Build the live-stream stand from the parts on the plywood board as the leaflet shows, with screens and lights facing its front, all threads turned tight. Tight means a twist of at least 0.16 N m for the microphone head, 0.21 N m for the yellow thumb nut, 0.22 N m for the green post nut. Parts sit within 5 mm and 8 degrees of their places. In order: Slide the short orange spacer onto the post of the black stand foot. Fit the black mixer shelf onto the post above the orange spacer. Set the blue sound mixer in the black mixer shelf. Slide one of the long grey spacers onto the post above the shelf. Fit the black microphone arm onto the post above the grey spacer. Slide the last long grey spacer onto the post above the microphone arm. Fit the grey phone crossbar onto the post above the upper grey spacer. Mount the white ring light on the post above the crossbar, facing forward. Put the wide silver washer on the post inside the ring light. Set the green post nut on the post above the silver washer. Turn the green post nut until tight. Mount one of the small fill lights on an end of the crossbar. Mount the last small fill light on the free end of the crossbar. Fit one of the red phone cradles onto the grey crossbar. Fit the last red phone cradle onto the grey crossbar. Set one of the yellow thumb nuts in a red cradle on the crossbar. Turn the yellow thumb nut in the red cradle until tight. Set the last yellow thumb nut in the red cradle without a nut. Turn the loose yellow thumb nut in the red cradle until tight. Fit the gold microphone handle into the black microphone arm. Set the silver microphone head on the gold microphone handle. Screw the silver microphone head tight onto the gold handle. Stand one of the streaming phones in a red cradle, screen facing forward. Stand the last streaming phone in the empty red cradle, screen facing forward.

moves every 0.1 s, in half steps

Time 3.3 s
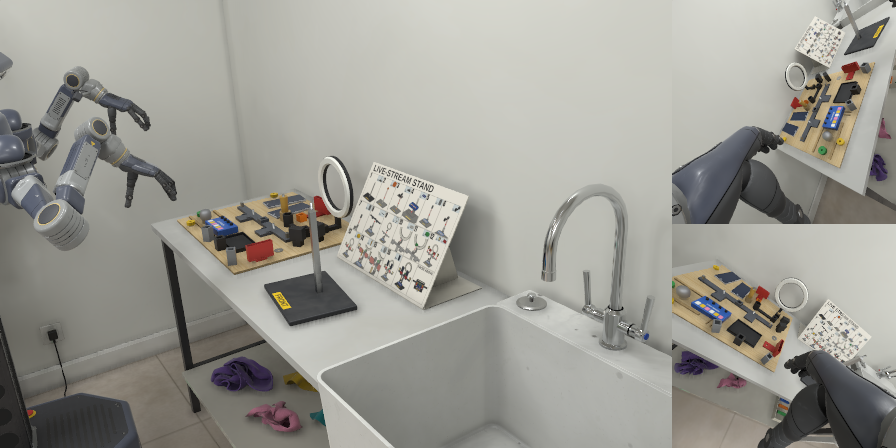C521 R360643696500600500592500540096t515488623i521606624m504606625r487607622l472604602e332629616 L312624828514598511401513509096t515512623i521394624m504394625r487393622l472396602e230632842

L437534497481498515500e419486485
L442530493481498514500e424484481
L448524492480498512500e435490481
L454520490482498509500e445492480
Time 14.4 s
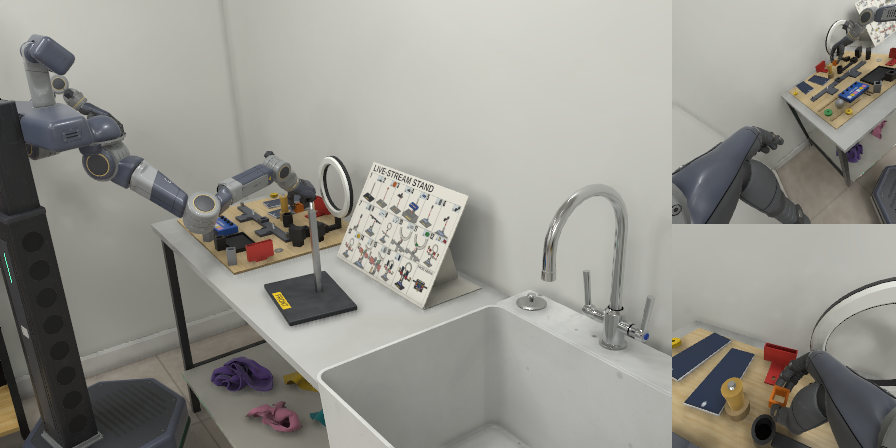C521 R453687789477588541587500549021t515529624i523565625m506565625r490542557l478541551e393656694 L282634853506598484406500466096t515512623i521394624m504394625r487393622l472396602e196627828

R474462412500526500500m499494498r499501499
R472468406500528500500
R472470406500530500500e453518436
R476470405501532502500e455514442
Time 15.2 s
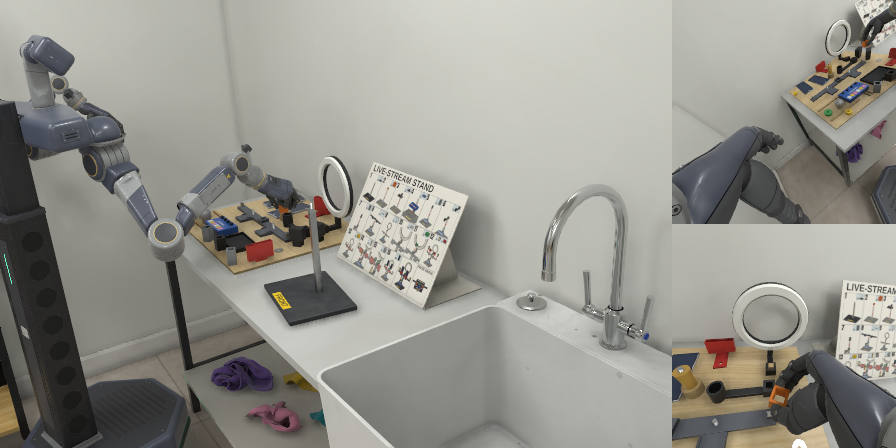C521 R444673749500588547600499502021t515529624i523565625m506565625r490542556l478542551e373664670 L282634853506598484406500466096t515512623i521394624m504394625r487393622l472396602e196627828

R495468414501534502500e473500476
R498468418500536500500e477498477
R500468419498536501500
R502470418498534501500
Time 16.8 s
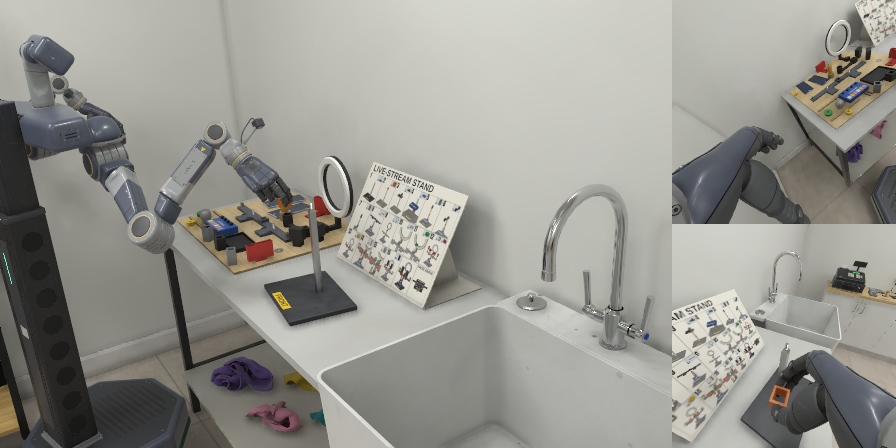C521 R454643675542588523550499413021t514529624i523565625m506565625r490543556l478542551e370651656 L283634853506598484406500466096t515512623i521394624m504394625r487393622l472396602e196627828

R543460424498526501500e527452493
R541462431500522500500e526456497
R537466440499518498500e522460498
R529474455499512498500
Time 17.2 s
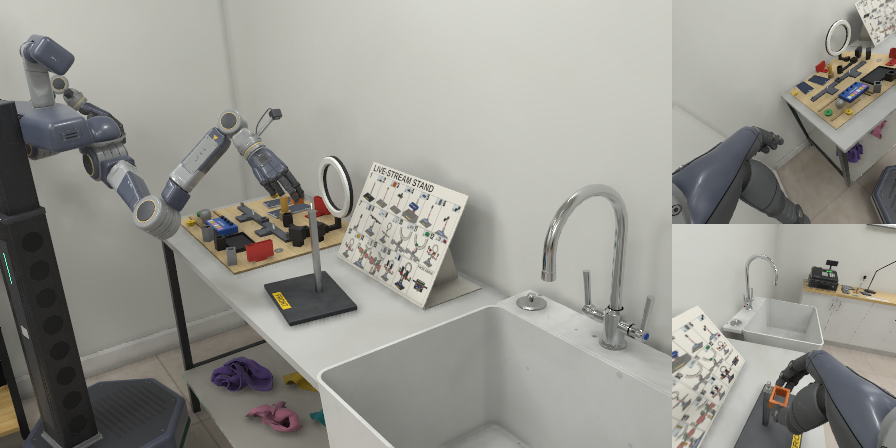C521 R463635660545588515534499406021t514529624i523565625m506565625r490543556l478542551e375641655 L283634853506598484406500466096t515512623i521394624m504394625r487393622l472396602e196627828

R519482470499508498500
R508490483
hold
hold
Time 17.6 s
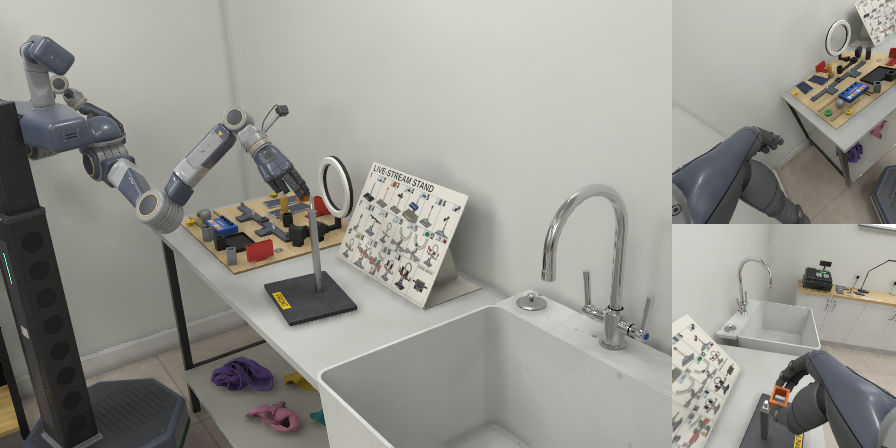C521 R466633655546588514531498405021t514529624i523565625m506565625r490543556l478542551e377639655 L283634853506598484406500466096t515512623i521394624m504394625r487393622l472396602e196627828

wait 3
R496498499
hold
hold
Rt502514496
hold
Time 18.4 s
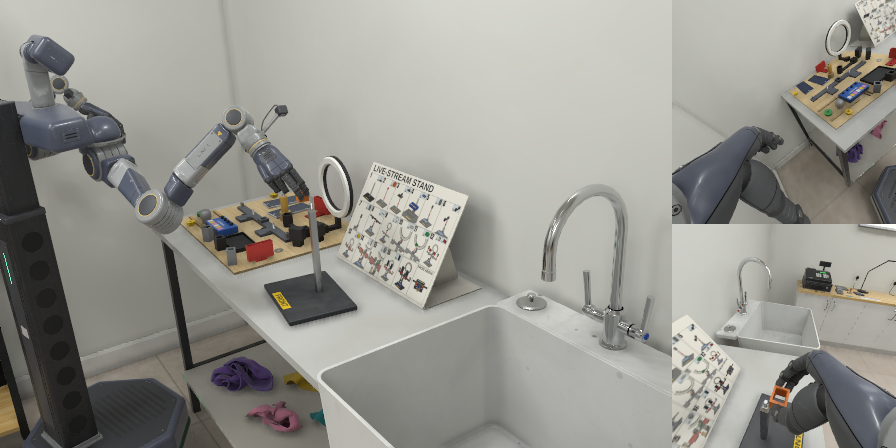C521 R466633656546588513531498405021t514529624i523565625m506565625r490543556l478542551e377639655 L283634853506598484406500466096t515512623i521394624m504394625r487393622l472396602e196627828

hold
R505500503
R512500505
R514500506499500498500
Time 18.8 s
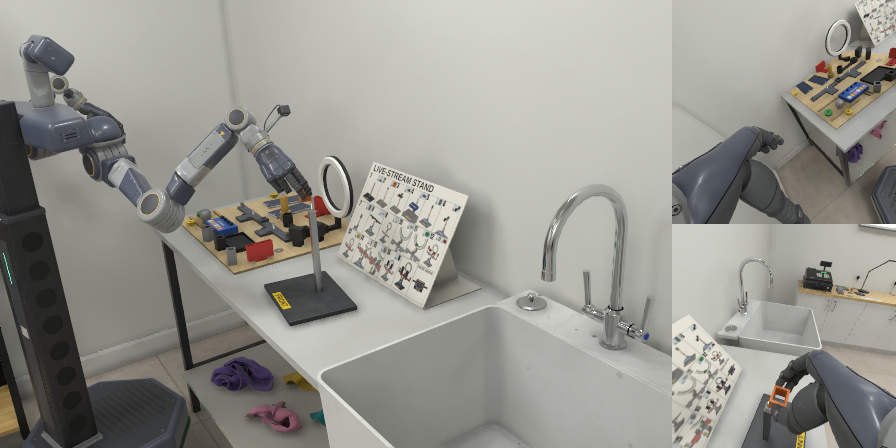C521 R468633656546588513531498405021t515529624i523565625m506565625r490543556l478542551e378639656 L283634853506598484406500466096t515512623i521394624m504394625r488393622l472396602e196627828

R514502506
R512504505501500498500
R509504504
R504504501
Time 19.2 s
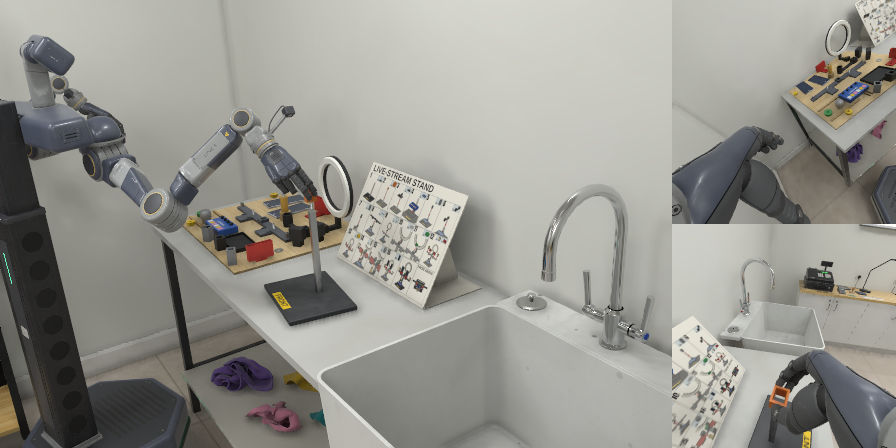C521 R471634658547587514531498405021t515529624i523565625m506565625r490543556l478542551e379639657 L283634853506598484406500466096t515512623i521394624m504394625r487393622l472396602e196627828

R500504500
R498508499
R498510499
R498512499
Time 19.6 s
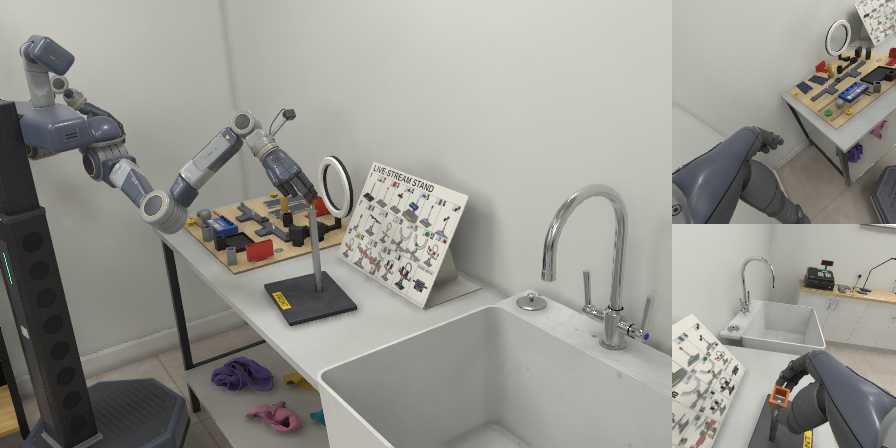C521 R471636658547587514531498405021t515529624i523565625m506565625r490543556l478542551e379640658 L283634853506598484406500466096t515512623i521394624m504394625r488393622l472396602e196627828

R498510499
R498510499
R498510501
R498510501
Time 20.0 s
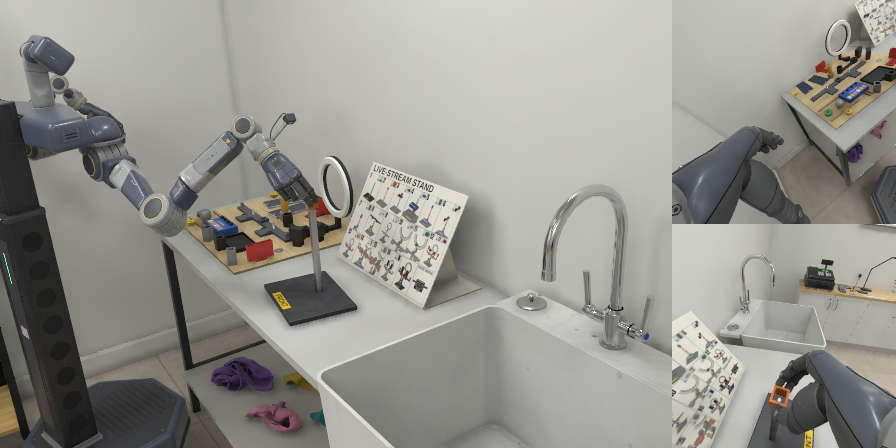C521 R471639658547587514531498405021t515529624i523565625m506565625r490543556l478542551e378642658 L283634853506599484406500466096t515512623i521394624m504394625r488393622l472396602e196627828

R498510501
R498510499
R498510499e493502496
R498510499
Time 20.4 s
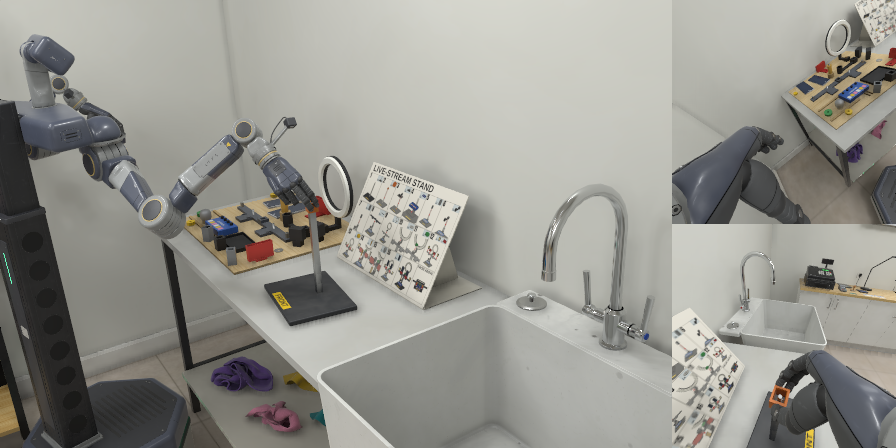C521 R471641658547587514531498405021t515529624i523565625m506565625r490543556l478542551e377643658 L283634853506599484406500466096t515512623i521394624m504394625r487393622l472396602e196627828

R498508499
R498510499
R498514499
R499518498
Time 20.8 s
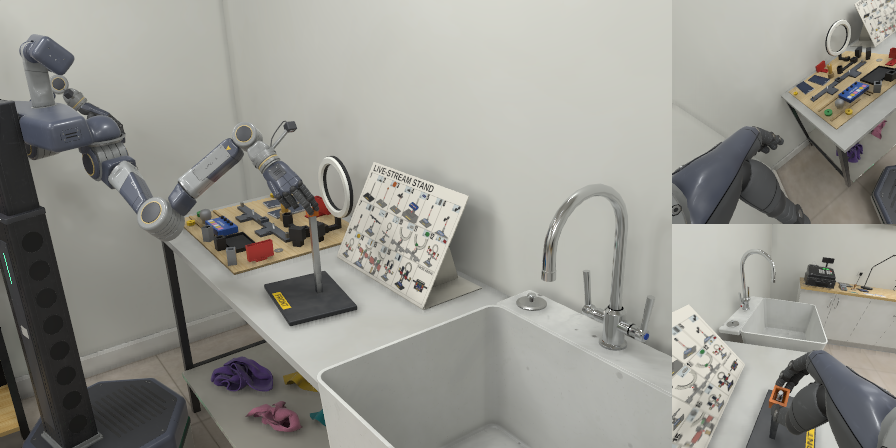C521 R471644658547587514531498405021t515529624i523565625m506565625r490543556l478542551e376645658 L283634853506598484406500466096t515512623i521394624m504394625r488393622l472396602e196627828

R499518498
R497524497
R497530497
R499540498
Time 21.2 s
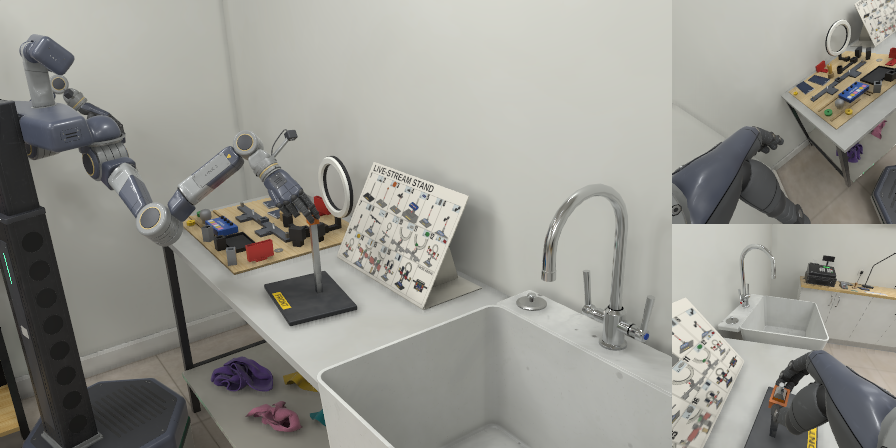C521 R471650658547587514531498405021t515529624i523565625m506565625r490543556l478542551e375648658 L283634853506598484406500466096t515512623i521394624m504394625r487393622l472396602e196627828

R499550498m500495499
R499562498e478532504
R499574498e474536505
R499584496e472542510
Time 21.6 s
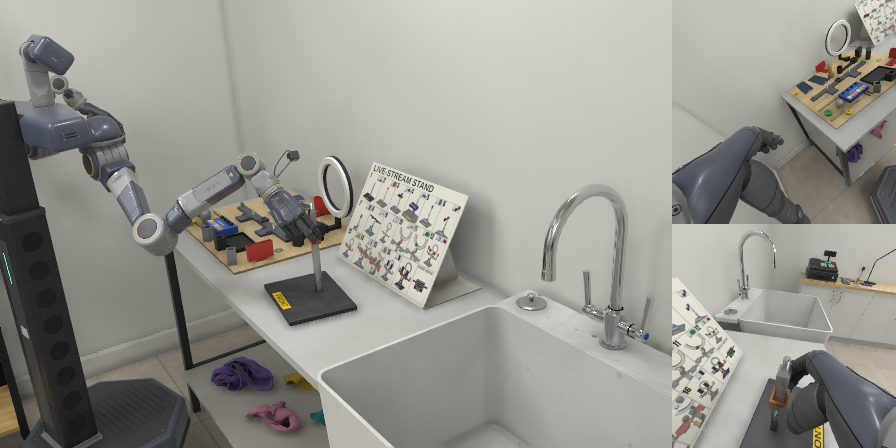C521 R471665658547587514531498405021t515529624i523565625m506565625r490543556l478542551e370656660 L282634853506598484406500466096t515512623i521394624m504394625r487393622l472396602e196627828

R499592498e471544514
R499594498
R498592499
R498584499
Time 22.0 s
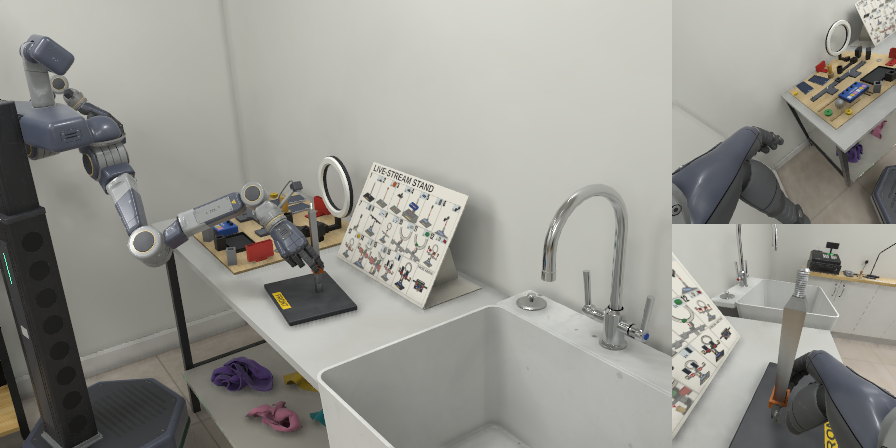C521 R471686658547587514531498405021t515529624i523565625m506565625r490543556l478542551e365665664 L283634853506598484406500466096t515512623i521394624m504394625r487393622l472396602e196627828

R499574498e481524514
R499554498e487514506
R498536499
R498522499
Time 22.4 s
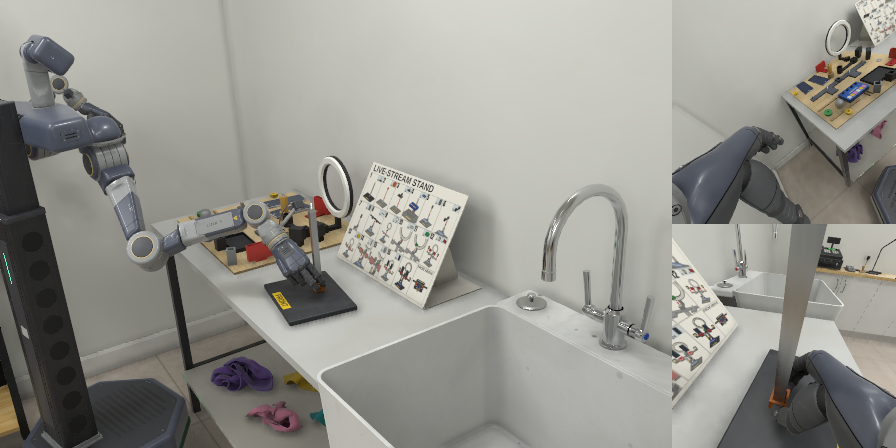C521 R471697658547587514531498405021t515529624i523565625m506565625r490543556l478542551e362669666 L282634853506598484406500466096t515512623i521394624m504394625r488393622l472396602e196627828

R499510498
hold
hold
Rt501511497i500494498m500496498
Rt500504499i500498499m500499499
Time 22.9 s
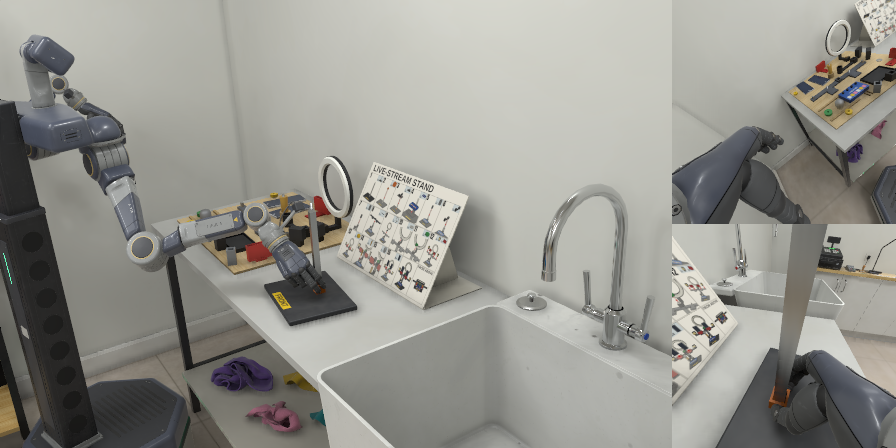C521 R471697658547587514531498405021t515529624i524565625m506565625r490543556l478542551e361670667 L283634853506598484406500466096t515512623i521394624m504394625r487393622l472396602e196627828

Rt500499500i500501500m500501500
Rt500498500i499502500m500502500
Rt500497500i500504500m500504500
Rt500496500i500505500m500505500
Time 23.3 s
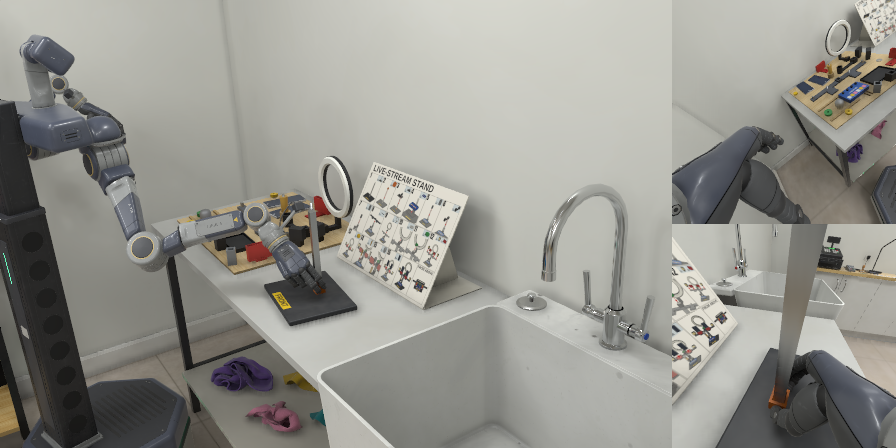C521 R471697658547587514531498405026t515526624i523567625m506567625r490543556l478542551e361670666 L283634853506598484406500466096t515512623i521394624m504394625r488393622l472396602e196627828

Rt500495500i500505500r500498503l500499504
Rt500497500r500499503l500499503
Rr500498507l501498506
Rr500500504l500500503
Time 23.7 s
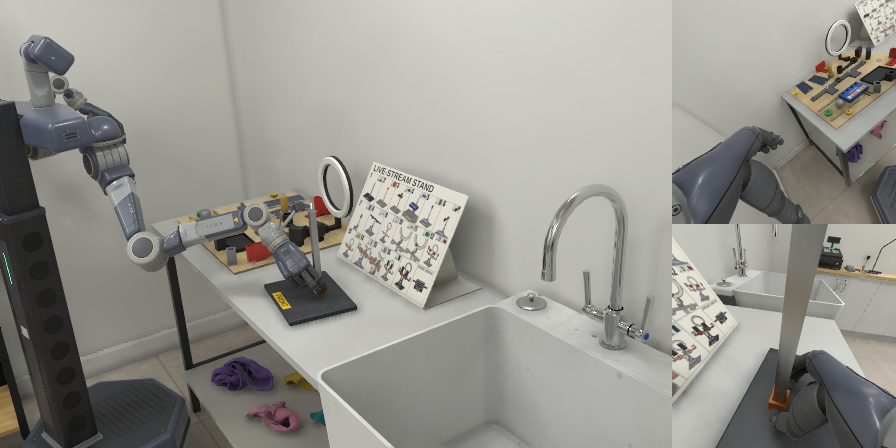C521 R471697658547587514531498405035t514522624i523571625m506571625r490542560l478540554e361670666 L283634853506598484406500466096t515512623i521394624m504394625r487393622l472396602e196627828

Rr500500504l500500503
R498488499r500500502l500500502
R498478499r500500502
R495476495
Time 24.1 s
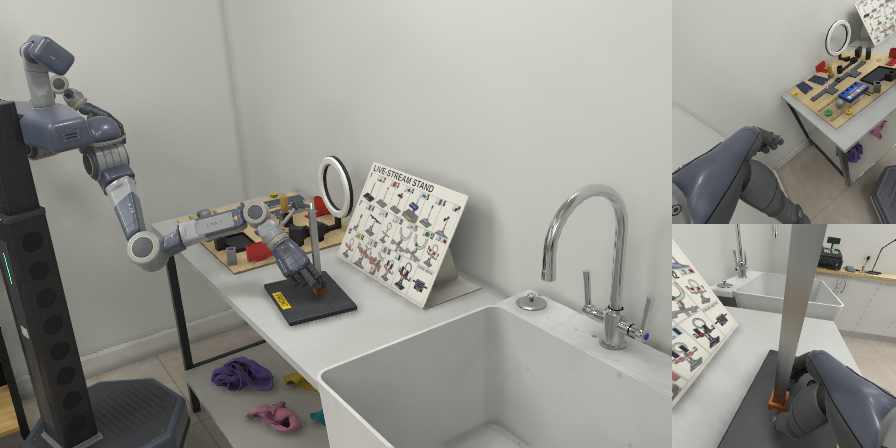C521 R471695658547587514531498405035t514522624i523572625m506571625r490541564l478540558e362669666 L283634853506598484406500466096t515512623i521394624m504394625r487393622l472396602e196627828

R490478494r500500501l501500501
R483480490r500499501e490506501
R478482487e486516510
R475486484r500499501l500499501e484522517
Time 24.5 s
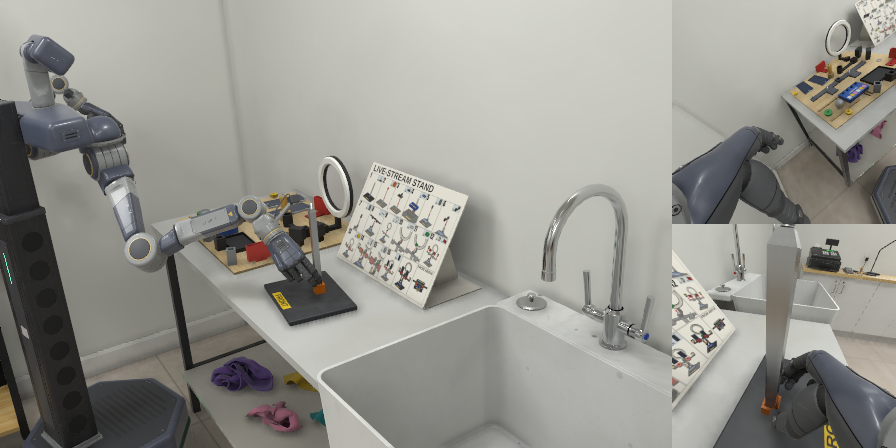C521 R468691656547587514531498405035t514522624i523572625m506571625r490541565l479540559e360671667 L283634853506599484406500466096t515512623i521394624m504394625r488393622l472396602e196627828

R475490484e484522519
R475492486e484520517
R478492487e487514512
hold
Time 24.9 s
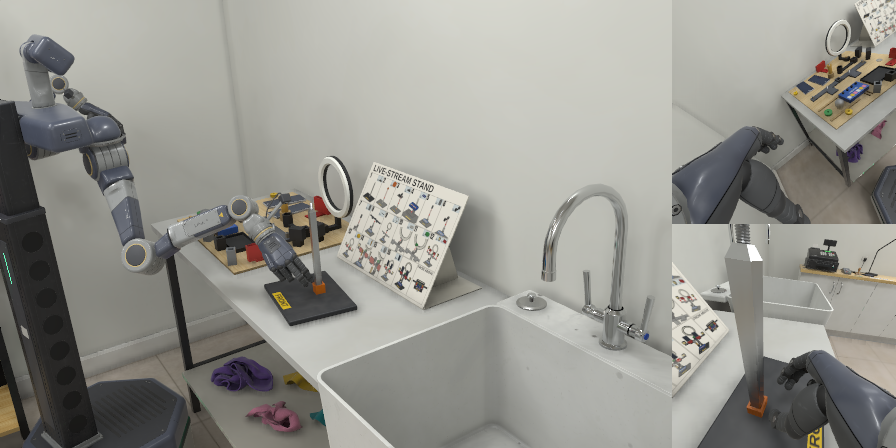C521 R463689653547587514531498405035t514522624i523572625m506571625r490540566l478539560e357675670 L283634853506598484406500466096t515512623i521394624m504394625r488393622l472396602e196627828

R495498497
hold
hold
R491498513500494500500t501496500i500504500m500505500e494512514
R483496528500488500500i500505500e487524528
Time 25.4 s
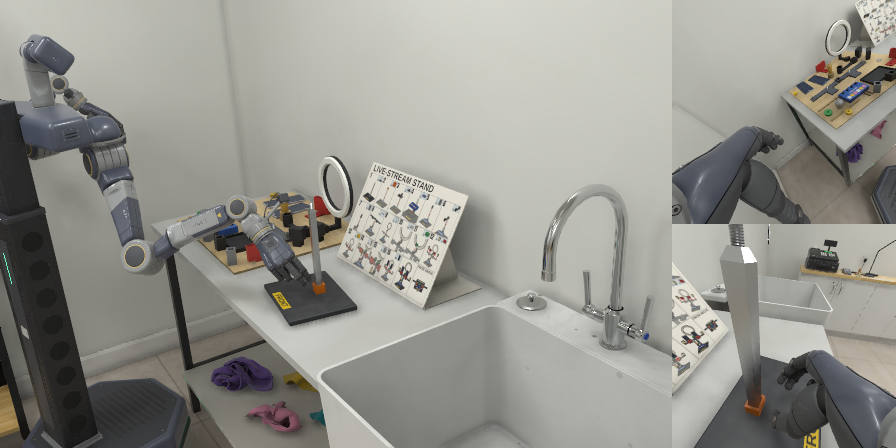C521 R462689654547587515533498406036t515521624i523572625m506572625r490540566l478539560e356676671 L283634853506599484406500466096t515512623i521394624m504394625r487393622l472396602e196627828

R474494540499482498500e480532541
R468492550499474498500t500498500e475536546
R465494553502468499500e474534549
R467494553502466499500e478528548
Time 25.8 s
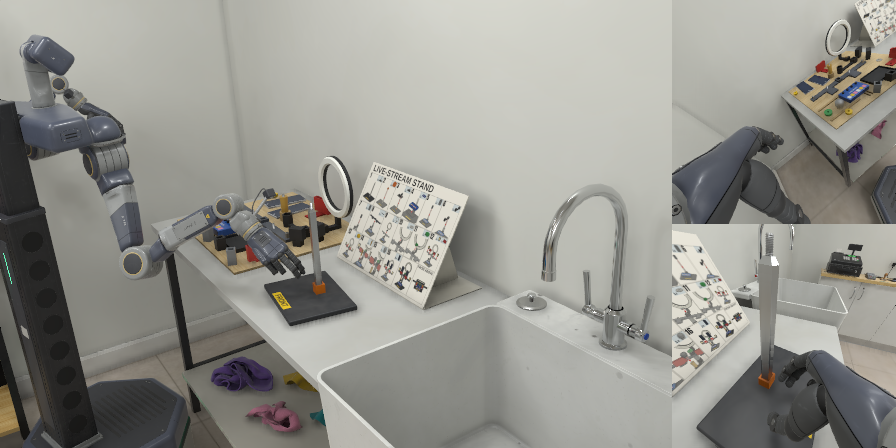C521 R455688665544587523550498413044t515518624i523576625m506576625r490540566l478539560e351683681 L283634853506598484406500466096t515512623i521394624m504394625r488393622l472396602e196627828

R470494550502466499500e481522543
R471494545502466499500e483516538
R472494543501464498500e486514531
R472494541500464500500e490510525
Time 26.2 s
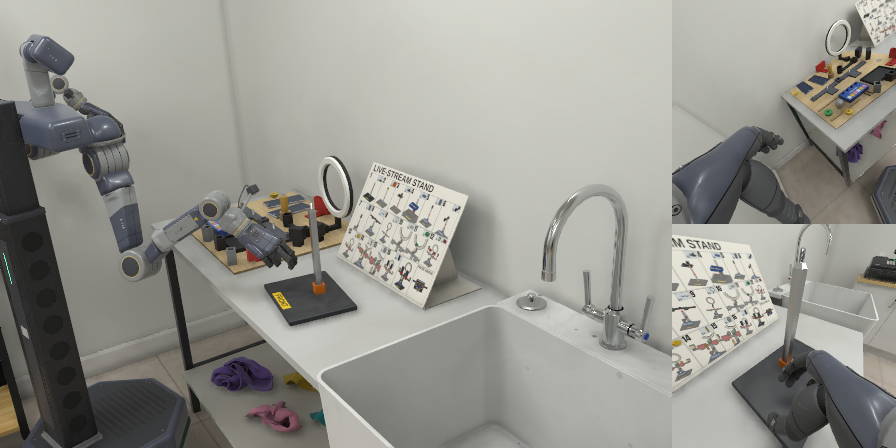C521 R449686676537586535571498429044t515517624i523577625m506576625r490540566l478539560e347687690 L283634853506598484406500466096t515512623i521394624m504394625r487393622l472396602e196627828

R474494540500464500500e493508519
R476494540502466499500
R476496540502466499500
R476496540502464499500
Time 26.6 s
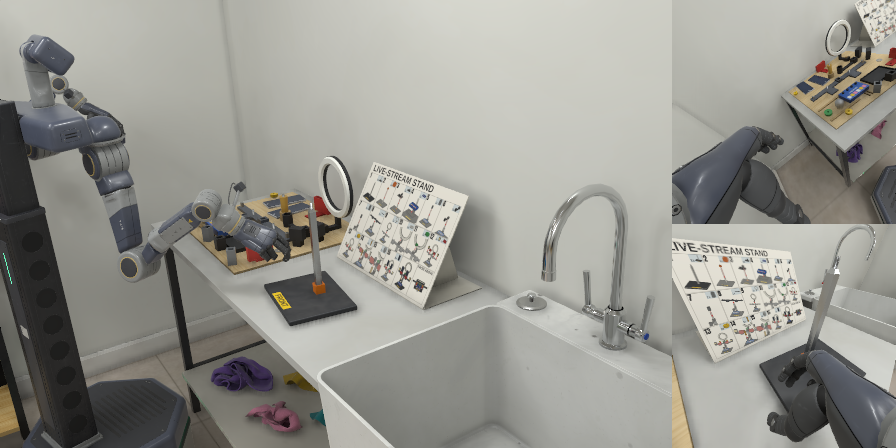C521 R443685686527586544587498451044t515517624i523577625m506576625r490540566l478539560e345689692 L283634853506598484406500466096t515512623i521394624m504394625r488393622l472396602e196627828

R476494540502464499500e503502510
R476494540502466501500
R477496544502466501500
R476494542502464499500
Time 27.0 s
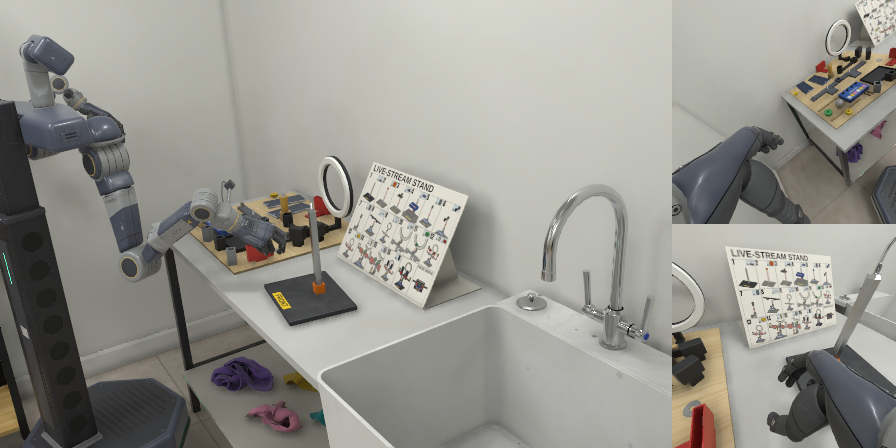C521 R437684696514585550597499475044t515517624i523577625m506576625r490540566l478539560e346689694 L283634853506598484406500466096t515512623i521394624m504394625r487393622l472396602e196627828

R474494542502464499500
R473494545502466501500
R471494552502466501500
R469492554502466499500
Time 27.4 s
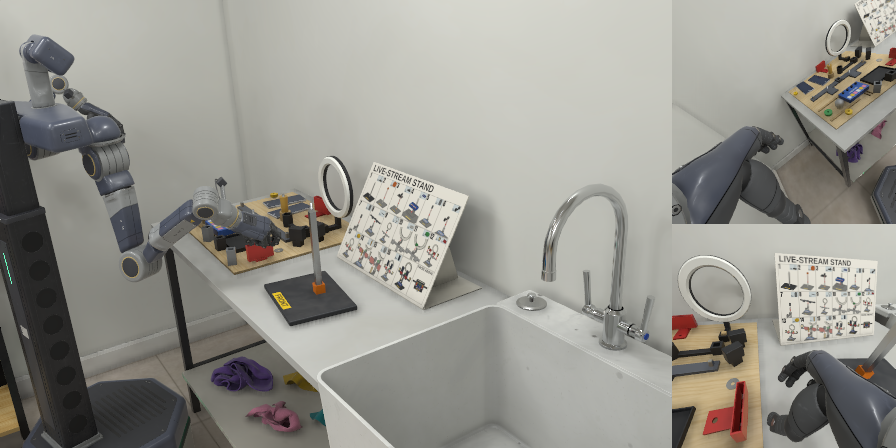C521 R431683706500585553600499502044t515517624i523577625m506576625r490540566l478539560e347688693 L282634853506598484406500466096t515512623i521394624m504394625r487393622l472396602e196627828

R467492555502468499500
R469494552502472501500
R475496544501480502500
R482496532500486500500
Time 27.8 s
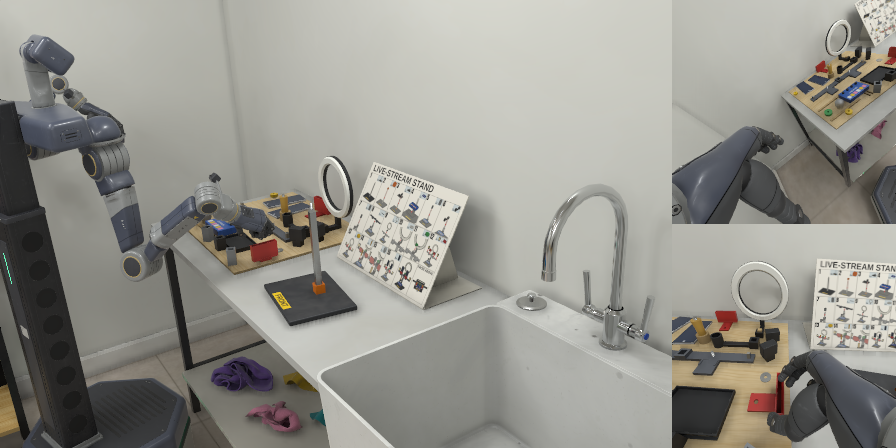C521 R424682718489584552597499523044t515517624i523577625m506576625r490540566l478539560e347689694 L282634853506598484406500466096t515512623i521394624m504394625r487393622l472396602e196627828

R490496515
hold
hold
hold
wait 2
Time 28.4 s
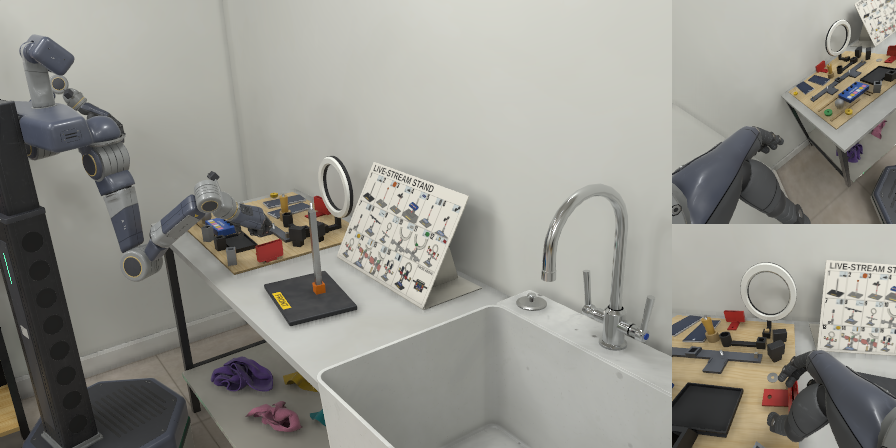C521 R423681720487584552597499525044t515517624i523577625m506576625r490540566l478539560e347689695 L282634853506598484406500466096t515512623i521394624m504394625r488393622l472396602e196627828

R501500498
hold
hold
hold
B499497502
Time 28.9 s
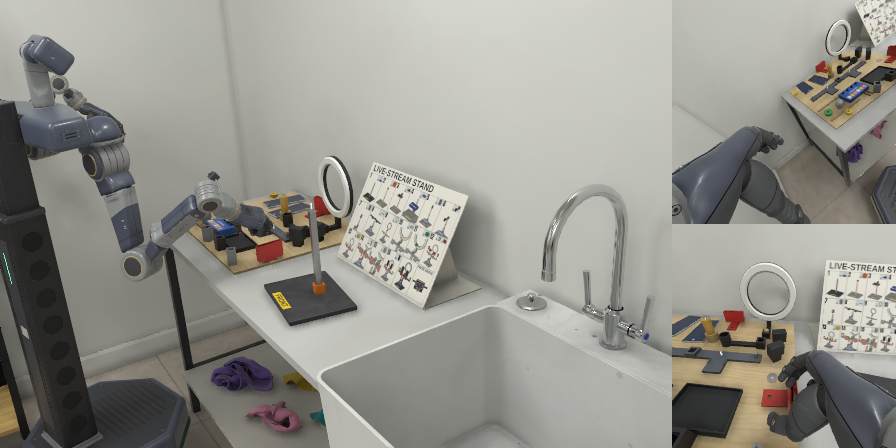C521 R423681720487584552597499525044t515517624i523577625m506576625r490540566l478539560e347689695 L282634853506598484406500466096t515512623i521394624m504394625r487393622l472396602e196627828

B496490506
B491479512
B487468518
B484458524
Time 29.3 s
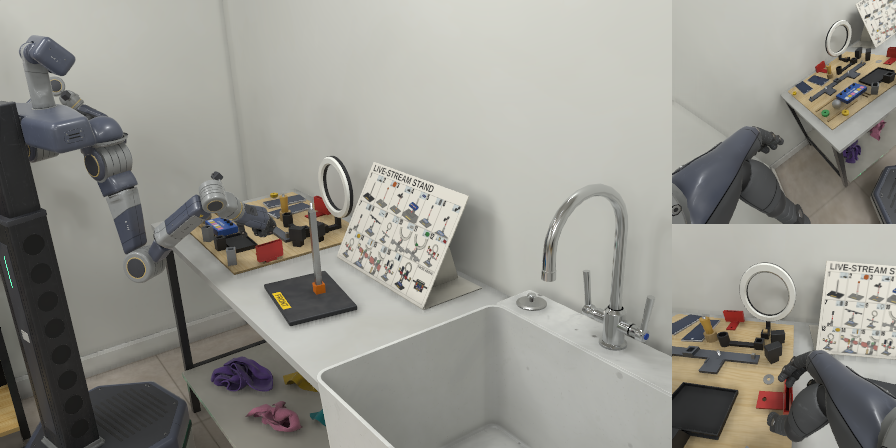C521 R427681717486585551596499529044t515517624i523577625m506576625r490540566l478539560e352689688 L281635845506598483407500463096t515512623i521394624m504394625r487393622l472396602e196627817

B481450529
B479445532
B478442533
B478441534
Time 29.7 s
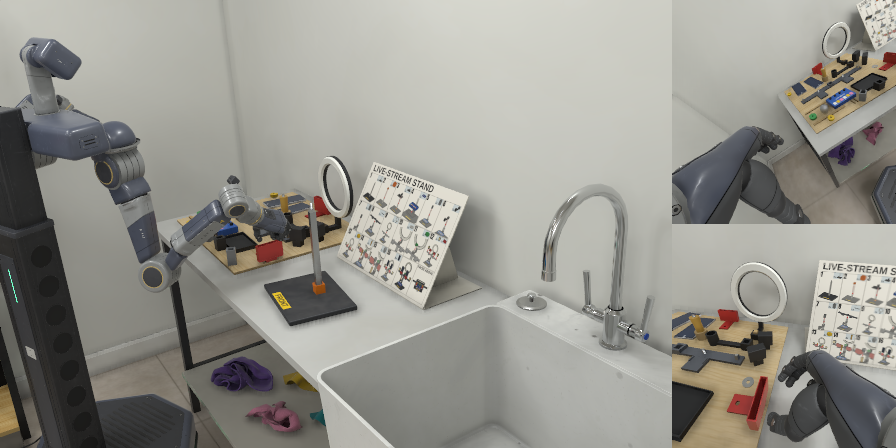C521 R439681708481584550593499538044t515517624i523577625m506576625r490540566l478539560e367689673 L282634821508598485411500454096t515512623i521394624m504394625r487393622l472396602e199627786

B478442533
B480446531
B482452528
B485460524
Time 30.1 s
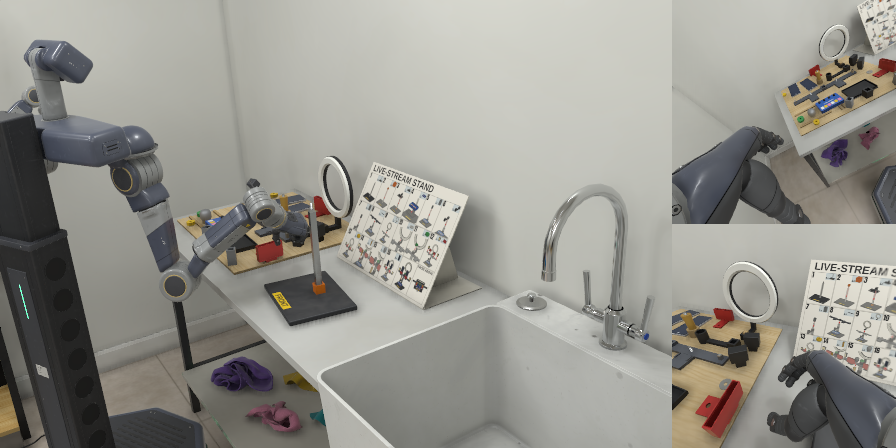C521 R452682700476584548589499546044t515517624i523577625m506576625r490540566l478539560e383689658 L285634798509599486416500446096t515512623i521394624m504394625r488393622l472396602e206627755

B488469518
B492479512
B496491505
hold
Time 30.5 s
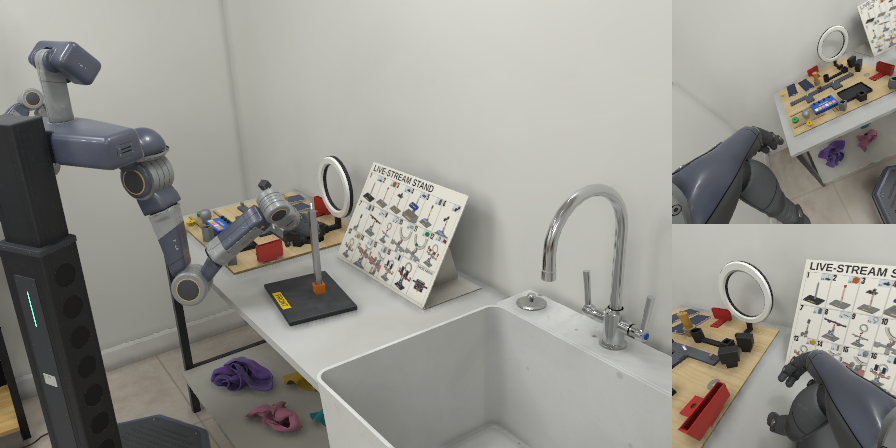C521 R458682697474584547587499550044t515517624i523577625m506576625r490540566l478539560e390689653 L287634788510599486418500442096t515512623i521394624m504394625r488393622l472396602e209627742

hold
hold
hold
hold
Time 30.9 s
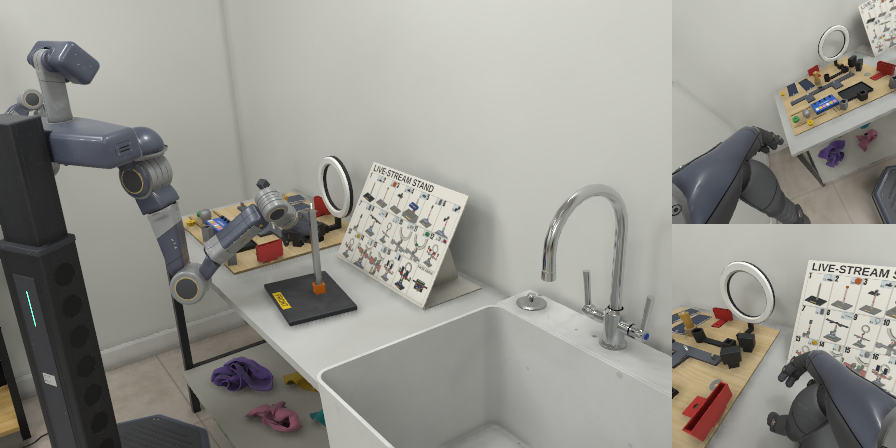C521 R457681698474584547587499550044t515517624i523577625m506576625r490540566l478539560e390689653 L286634789510598486418500442096t515512623i521394624m504394625r487393622l472396602e209627742

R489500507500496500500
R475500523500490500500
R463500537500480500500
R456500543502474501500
